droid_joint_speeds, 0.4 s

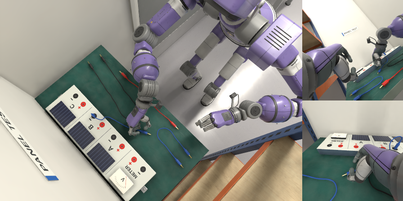R joints 92 16 -55 85 30 -69 79, 666 43 33, 12 50 -86, 97 -23 0, 11, tips 18 29 107, 17 65 108, 6 44 74, -10 40 66. L joints 15 62 6 140 -1 -18 61, 494 199 135, 75 -34 -58, -52 24 -82, 11, tips 18 -29 106, 18 -66 107, 6 -43 74, -10 -40 66. Torso joints 301. Base. Camera 760 210 1123, -20 -21 -96, -71 70 -1

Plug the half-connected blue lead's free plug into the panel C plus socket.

[0.07, 0.17, 0.07, -0.24, 0.84, 0.39, -1.08, 0.89, 0.000, 0.000, 0.000, 0.000, 0.000, 0.000, 0.000, 0.000, 0.000, 0.000, 0.000, 0.000, 0.00, 0.00, 0.00, 0.00, 0.00, 0.00, 0.00, 0.88, 0.000, 0.000, 0.000, 0.000, 0.000, 0.000, 0.000, 0.000, 0.000, 0.000, 0.000, 0.000, 0.000, 0.000, 0.000, 0.000]
